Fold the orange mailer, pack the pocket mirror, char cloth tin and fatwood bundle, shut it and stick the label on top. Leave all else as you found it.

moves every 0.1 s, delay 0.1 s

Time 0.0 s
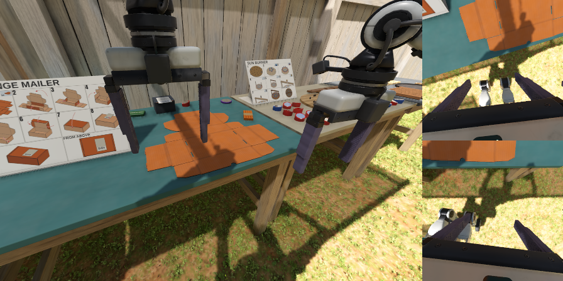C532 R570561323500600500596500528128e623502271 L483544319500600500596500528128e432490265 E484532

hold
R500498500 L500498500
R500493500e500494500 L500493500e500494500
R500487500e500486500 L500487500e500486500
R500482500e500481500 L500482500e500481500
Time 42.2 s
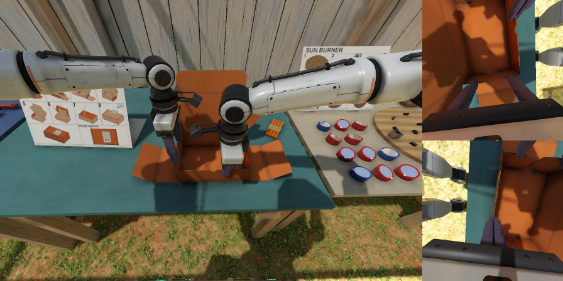C547 R515611317500600501498499600003e585521302 L473606336501600497501497400088e413523298 E500548

L499514500501500500500
L499514500500500500500
L499514501499500500500
hold
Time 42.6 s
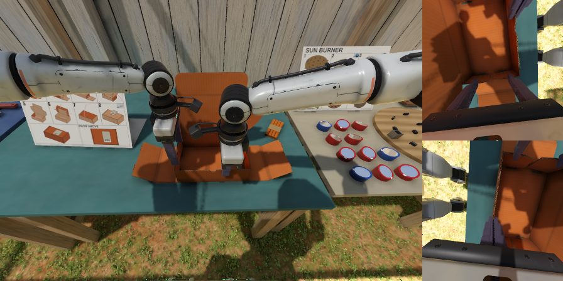C547 R515611318500600501498499600003e585521302 L473607336501600502502502400087e411522297 E500548

hold
R500502502500500500500
hold
hold
hold
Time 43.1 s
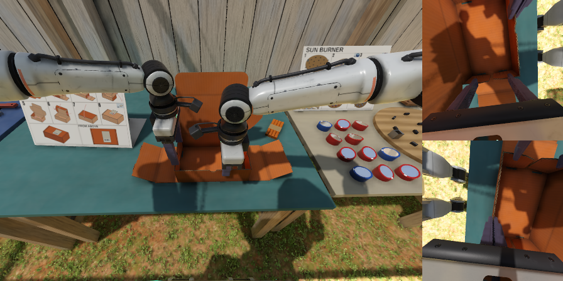C547 R515611317499600501498499600003e585521301 L474607335500600502502502400087e411522297 E500548

R500501502500500500500
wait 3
R500501502500500500537
R500505501499501500500
R501510501499503499500
R501512501499504499500
R500509501
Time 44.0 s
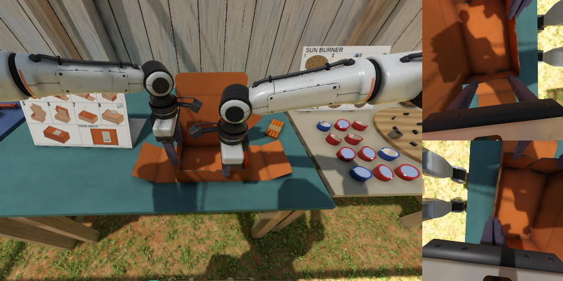C547 R515612317500600501499499600013e585522302 L473607336500600502502502400087e411522297 E500548

hold
hold
R500492502500499500500
R502478503500498500500
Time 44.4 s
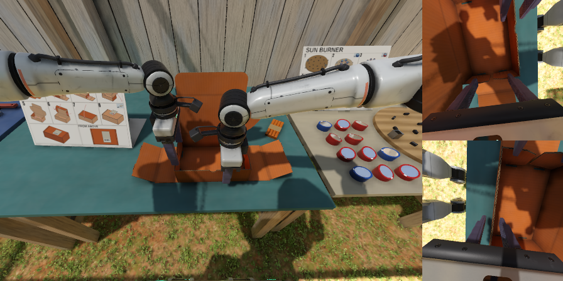C547 R515614317500600500501500600040e584523302 L473607335500600502502502400087e411522297 E500548

R506471504500500500500
R510473505499503500500
R521483509499511500500e518489491
R534494516500521500500e526494488
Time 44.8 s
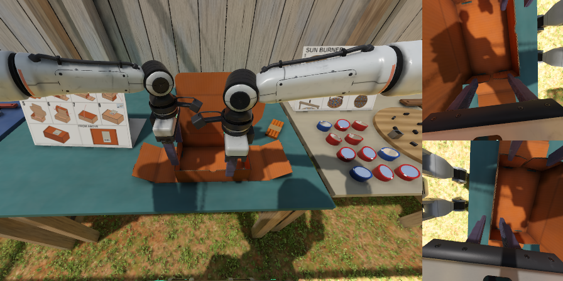C547 R518603318500600501501499600040e588518300 L474607336500600502502502400087e411522297 E500548

R547502519500530500500e534499484
R556505521499537500500e538501480
R560505520499540500500
R562506519500540500500
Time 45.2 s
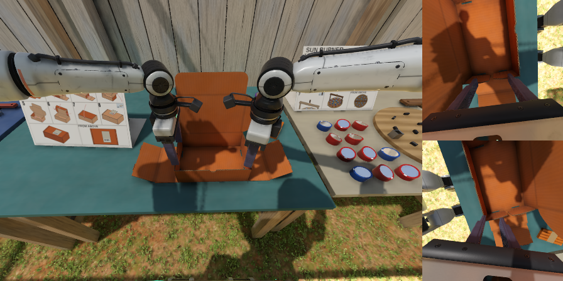C547 R537602325500600500543500590040e602516293 L474607335500600502501502400087e411522297 E500548

R562508518500540499500
R561510518499541499500e525505479
R558512519499539499500e520505482
R554513519500536499500e515506486
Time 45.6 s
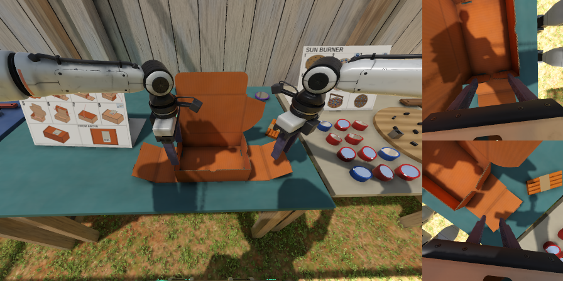C547 R564604333500600500588500548040e617519283 L473607335500600502501502400087e411522297 E500548

R543519515500528499500
R528524512500519500500
R514528508500510500500
R504531504500504499500
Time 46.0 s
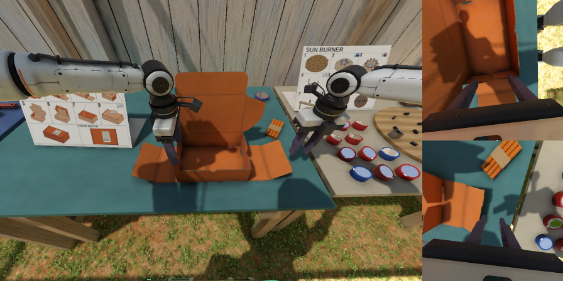C547 R583612339499600500600501506040e622523279 L473607335500600502501502400087e411522297 E500548

R499524502
R499511501
hold
hold
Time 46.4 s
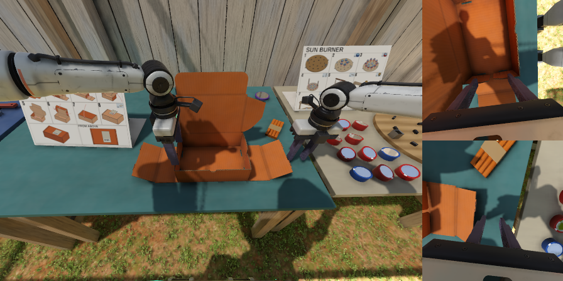C547 R584621340500600500600500503040e621527280 L474607335500600502501502400087e411522297 E500548

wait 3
R499502502
hold
hold
R498501501500500501500
R487498500500500505500
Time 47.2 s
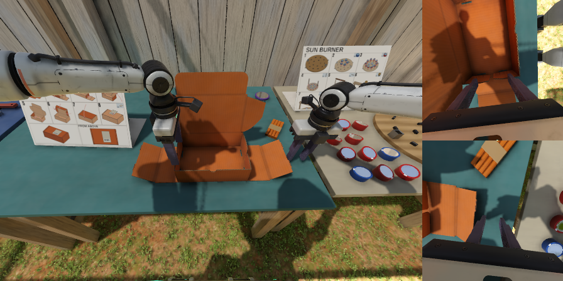C547 R584621340500600500600500503040e621527280 L474607335500600502501502400087e411522297 E500548

R476493500499500511500
R469488500499500517500e506501493
R466486500499500521500
R463487500499500522500
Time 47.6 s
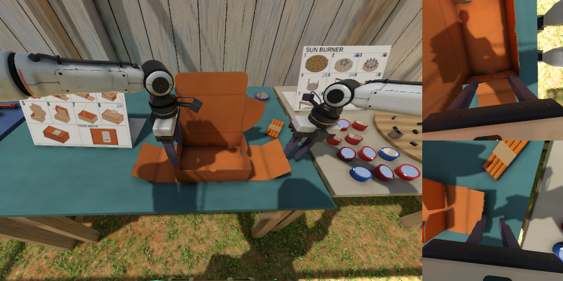C547 R576617339485599500599515503039e622528279 L473607336500600502501502400087e411522297 E500548

R464487500499500522500
R464488501500500522500
R463490501500500521500
R462491501499500518500e500510501
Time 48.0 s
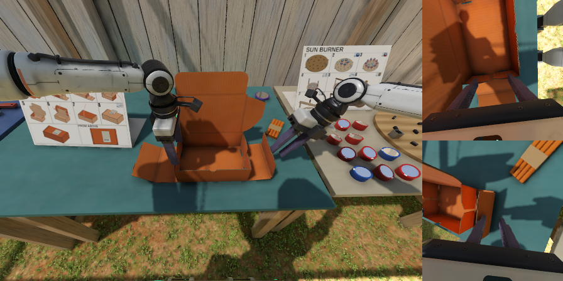C547 R560611339454589499589546503039e625532276 L473607335500600502501502400087e411522297 E500548

R462492501499500514500e496506505
R463494501500500508500
R466498501
R466503499499500500500
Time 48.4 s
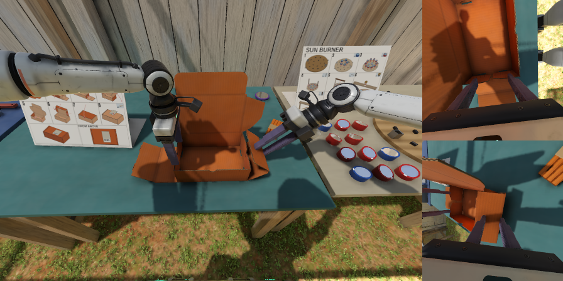C547 R545607339437578499578563502040e624535277 L473607336500600502501502400088e411522297 E500548

R468508498499499498500
R473513497499499496500 L500513500
R478518497499500495500
R486524497499500491500e485493514
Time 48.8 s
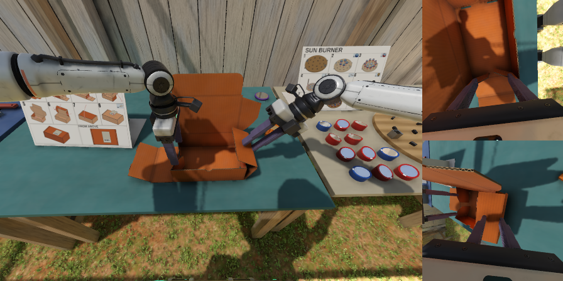C547 R534602339439580499579561503038e620533282 L473607336500600501501501400088e411523297 E500548

R494529497499499487500
R499532497499500483500
R501535498499500481500
R501537498499500481500
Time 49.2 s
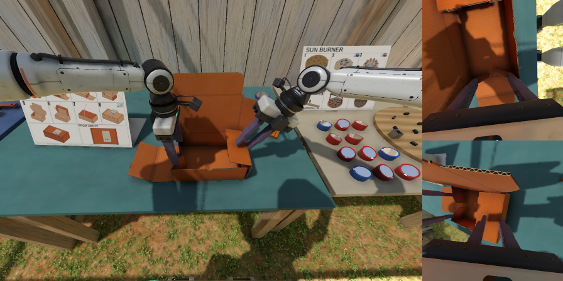C547 R530601339453588500588547503037e613525288 L473606336501600501501501400088e411523297 E500548

R502540498499500482500
R502540497499500483500
R501539497499500484500
R501541498499500486500
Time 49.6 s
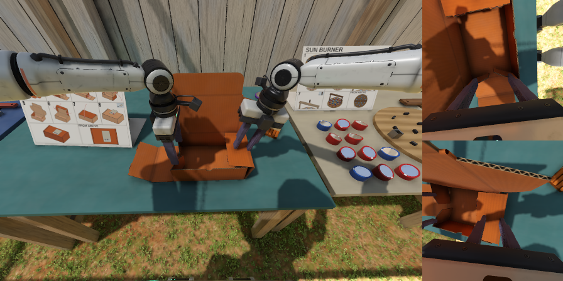C547 R530605340478598501598521503039e600518295 L473606336501600501501501400088e411523298 E500548

R500503504499500501500 L500503503
hold
R500504503501500506500
L499505500
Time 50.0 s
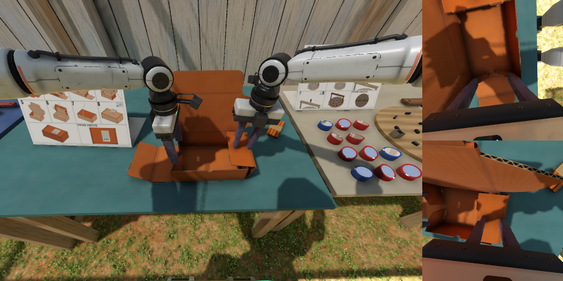C548 R530604339486599499599514502040e596516295 L473605335501600500501500400088e411522296 E500548

R500505500
hold
R501506500500500502500
R503507498500500506500
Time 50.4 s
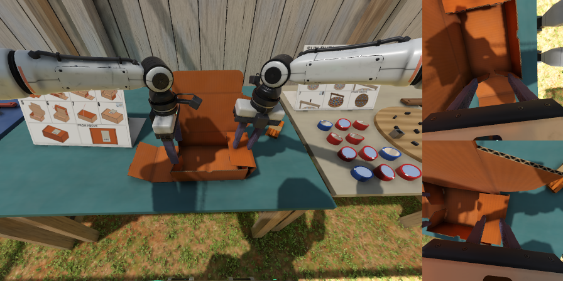C547 R530604339484599500599516503040e597516295 L473606336501600500501500400088e411522296 E500548

R505509497499500510500
R506512496498500512500
R507514494498500513500e525516487
R505515493498501513500
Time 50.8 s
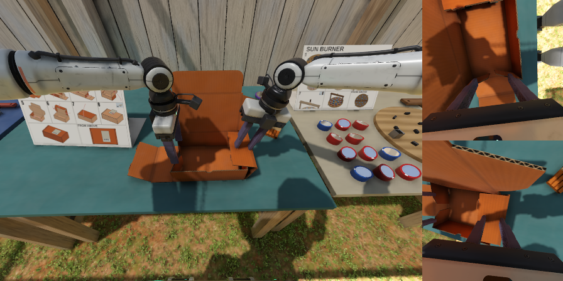C547 R531604339472596501596528503040e605520292 L473606336501600500502500400088e411522296 E500548

R502516492497501510500
R495518492497500505500
R489519494498500500500
R492515499499500493500
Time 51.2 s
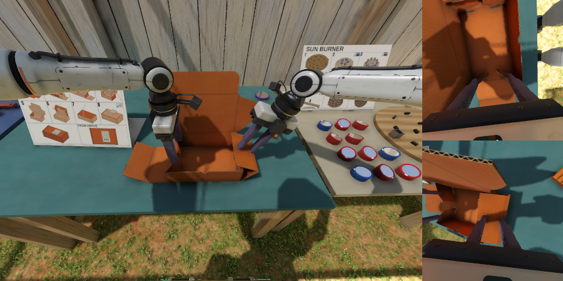C547 R532607338460592499592540503040e611525288 L473606336500600500502500400088e411522296 E500548

R496519498499500487500
R499524498499500483500
R501530498499500482500
R501536498499500482500
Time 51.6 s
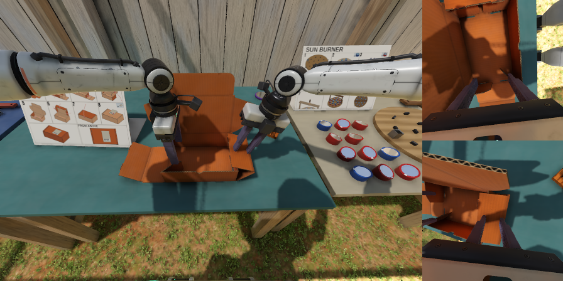C547 R530607338474596500596526502039e603520294 L473606336500600500501500400088e411523297 E500548

R499503503499500500500 L499503503
R500503503499500503500 L499503504499500500500
hold
R502504500
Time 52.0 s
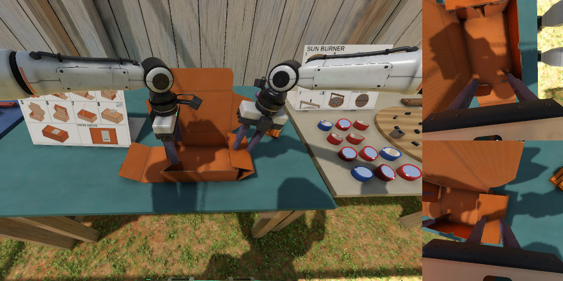C548 R529606338477597499597523502040e601519293 L473606335500600499502499400088e411522296 E500548

R503505500 L500502501
R504505500
L501502501
L500496501
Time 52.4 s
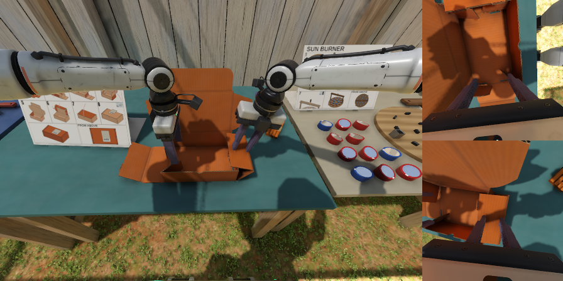C547 R529606338478598500598522502040e601519294 L473606336500600499501499400088e412522297 E500548

L497487501
L490485500
R503505500 L481490498499499500500
L476496496498499500500
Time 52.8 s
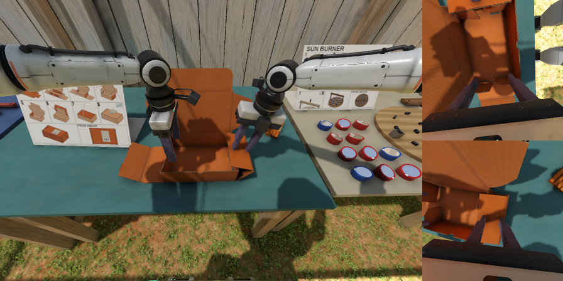C547 R529606338478598500598522502040e601519294 L471602335500600500501500400088e409520295 E500548

L476499497498499500500
L483500498e489497493
hold
hold
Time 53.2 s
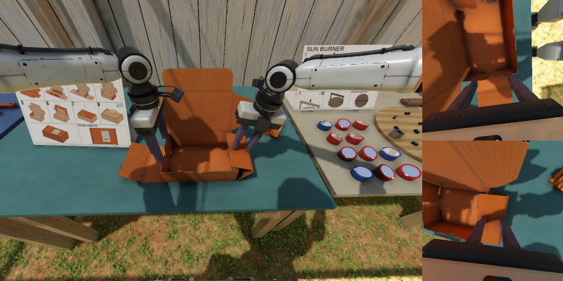C547 R529606338478598500598522502040e601519294 L462601334501600498503498400088e403520291 E500548

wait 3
L500501501
hold
L501501501
hold
